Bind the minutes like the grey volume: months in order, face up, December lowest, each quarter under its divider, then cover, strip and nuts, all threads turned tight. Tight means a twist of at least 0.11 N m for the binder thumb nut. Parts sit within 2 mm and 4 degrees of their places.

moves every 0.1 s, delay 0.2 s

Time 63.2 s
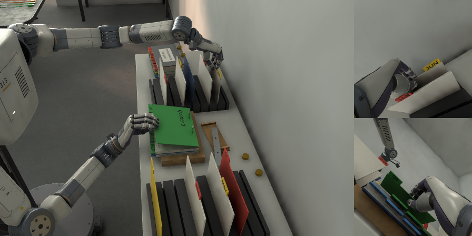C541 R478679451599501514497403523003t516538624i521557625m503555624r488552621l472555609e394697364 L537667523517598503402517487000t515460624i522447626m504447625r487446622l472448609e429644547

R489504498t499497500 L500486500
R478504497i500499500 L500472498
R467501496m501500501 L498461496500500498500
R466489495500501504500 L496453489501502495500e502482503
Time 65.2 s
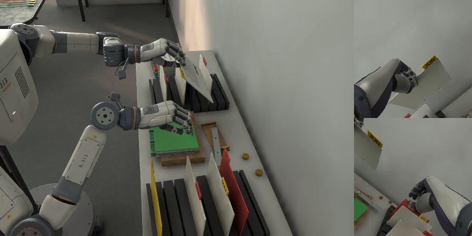C541 R503644403558581505579442520009t515535624i521559625m504559626r488560621l472562609e414665340 L497635471585552510447584513000t516459624i521446626m504448625r487449621l473450608e424656547

R538506461500502520500 L473535468502500483500
R538509461500503520500 L477540470503501483500
R538512463499502519500 L480543473503501483500
R531515470499502516500 L483538477503501484500e491524483
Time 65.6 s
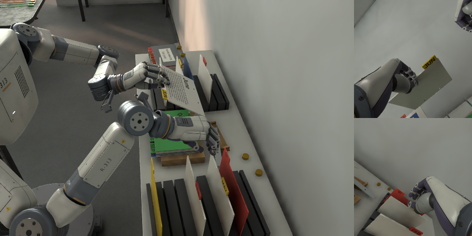C541 R516646388536593504592464518009t515535624i521559625m504559626r488560621l472562609e420656339 L486645460594533510466593515000t516459624i521446626m504448625r487449621l473450608e422666541

R519518481499501510500 L487530482502500488500e495516486
R508517492499501504500 L492517489501500492500
L496507494
R500503500 L499501499
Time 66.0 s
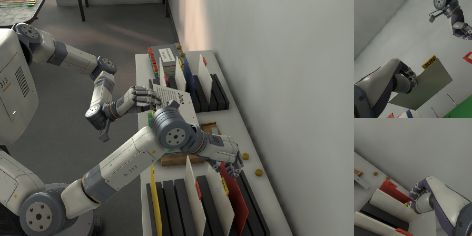C541 R525652377517598503597483516009t515535624i521559625m504559626r488560621l472562609e426647343 L480659451599514510484597518000t516459624i521446626m504448625r487449621l473450608e418677535

hold
R500500500
hold
hold
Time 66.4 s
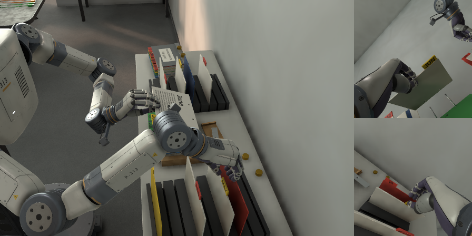C541 R526654377517598502597483516009t515535624i521559625m504559626r488560621l472562609e426648344 L479660450599512510486597518000t516459624i521446626m504448625r487449621l473450608e417678533

Re500495496
Re498487489
Re497481485
Re496480485
Re497480487 Lt502463479i498526486
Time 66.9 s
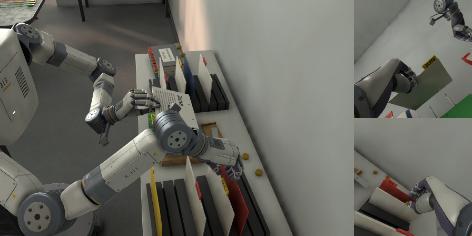C541 R526654377517598502597482516009t515535624i521559625m504559626r488560621l472562609e426646342 L479660451599512510486597518000t516459624i521446626m504448625r487449621l473450608e417678534

Re497479488
Re497478489
Re497481491
hold
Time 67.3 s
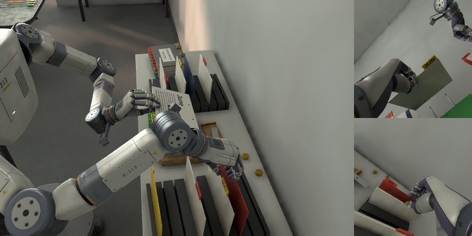C541 R526654377517598502597483516009t515535624i521559625m504559626r488560621l472562609e424638336 L479660451599512510486597518000t516459624i521446626m504448625r487449621l473450608e417678534

hold
hold
L499512500501501494500
L497524501501502488500
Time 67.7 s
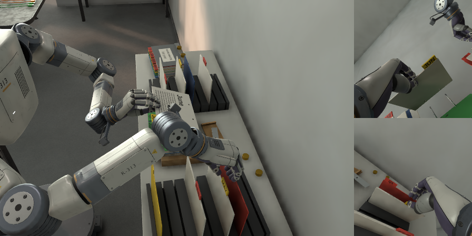C541 R526654377517598502597482516009t515535624i521559625m504559626r488560621l472562609e423633334 L479660451599512510486597518000t516459624i521446626m504448625r487449621l473450608e417678534

L495530501501503485500
L495526501500503486500
L497519500500502491500
R500502500 L499511500
